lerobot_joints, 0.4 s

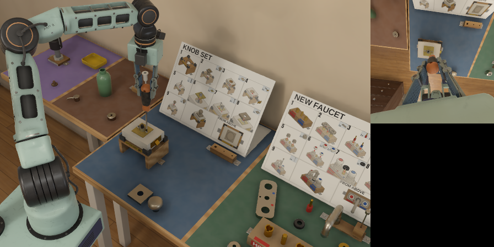R joints -49 44 -84 92 -135 -86 -48, 508 -24 1097, -1 3 -100, 15 -99 -3, 31. Torso joints 357. Base. Camera -475 -615 1963, 68 31 -66, 42 -91 1
{"j1.pos": -48.7, "j2.pos": 44.4, "j3.pos": -84.1, "j4.pos": 92.3, "j5.pos": -134.9, "j6.pos": -85.9, "j7.pos": -47.6, "grip.pos": 22, "t1.pos": 357.4, "forward.pos": 0.0, "left.pos": 0.0, "turn_left.pos": 0.0}

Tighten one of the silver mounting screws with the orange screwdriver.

{"j1.pos": -49.9, "j2.pos": 53.1, "j3.pos": -93.2, "j4.pos": 93.3, "j5.pos": -127.0, "j6.pos": -91.6, "j7.pos": -2.8, "grip.pos": 0, "t1.pos": 357.2, "forward.pos": 0.0, "left.pos": 0.0, "turn_left.pos": 0.0}
